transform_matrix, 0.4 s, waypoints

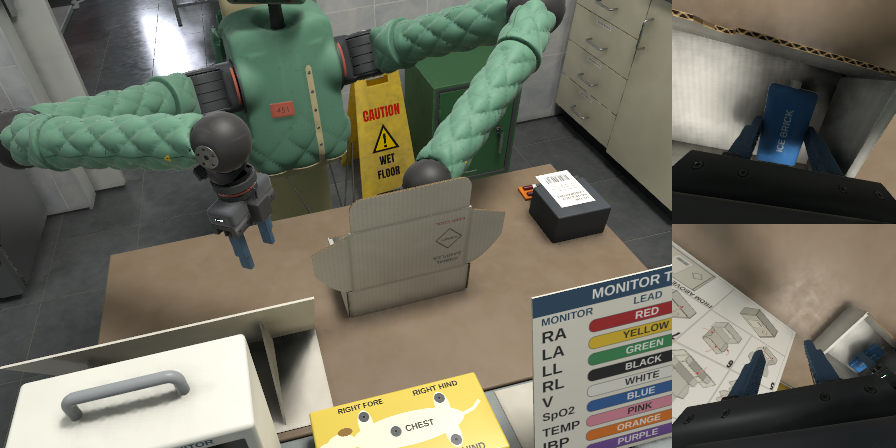R 808 -248 213, 8 5 -100, -69 72 -2, 55. L 797 74 27, 0 0 -100, 10 99 0, 57. Base. Camera 1475 -290 832, -72 20 -67, 34 94 -8
right matrix: -0.716 -0.694 0.077 0.808 -0.692 0.720 0.053 -0.248 -0.093 -0.015 -0.996 0.213; gripper: 0.055
left matrix: -0.995 0.102 -0.002 0.797 0.102 0.995 0.004 0.074 0.003 0.004 -1.000 0.027; gripper: 0.057
base: 0.000 0.000 0.000

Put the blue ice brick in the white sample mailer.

right matrix: -0.716 -0.694 0.078 0.807 -0.692 0.720 0.054 -0.248 -0.093 -0.016 -0.996 0.213
left matrix: -0.995 0.103 0.002 0.796 0.103 0.995 0.000 0.074 -0.002 0.000 -1.000 0.017; gripper: 0.048
